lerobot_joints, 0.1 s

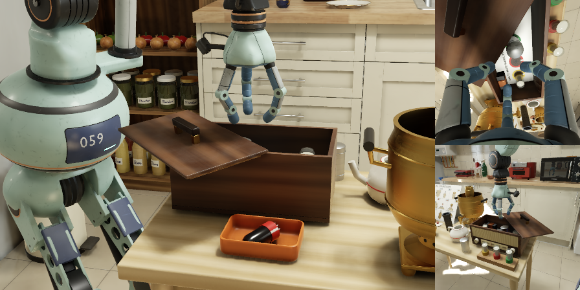R joints -8 22 105 -2 43 -69, 454 68 898, 0 0 -100, 20 98 0, 50, tips 0 -33 147, 29 17 147, -29 16 147. Torso joints 233. Base. Camera 1137 -675 1209, -67 65 -35, 70 71 -3
{"j1.pos": -8.2, "j2.pos": 22.0, "j3.pos": 105.2, "j4.pos": -2.0, "j5.pos": 43.2, "j6.pos": -68.8, "grip.pos": 35, "thumb_x.pos": 0.0, "thumb_y.pos": -32.9, "thumb_z.pos": 146.9, "index_x.pos": 28.9, "index_y.pos": 16.7, "index_z.pos": 146.6, "middle_x.pos": -28.9, "middle_y.pos": 16.5, "middle_z.pos": 146.8, "t1.pos": 233.2, "forward.pos": 0.0, "left.pos": 0.0, "turn_left.pos": 0.0}

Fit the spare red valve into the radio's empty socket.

{"j1.pos": -8.7, "j2.pos": 21.6, "j3.pos": 106.1, "j4.pos": -2.2, "j5.pos": 42.6, "j6.pos": -71.6, "grip.pos": 36, "thumb_x.pos": 0.0, "thumb_y.pos": -32.9, "thumb_z.pos": 146.9, "index_x.pos": 29.0, "index_y.pos": 16.7, "index_z.pos": 146.5, "middle_x.pos": -29.4, "middle_y.pos": 17.1, "middle_z.pos": 146.3, "t1.pos": 233.2, "forward.pos": -0.1, "left.pos": 0.2, "turn_left.pos": 0.0}
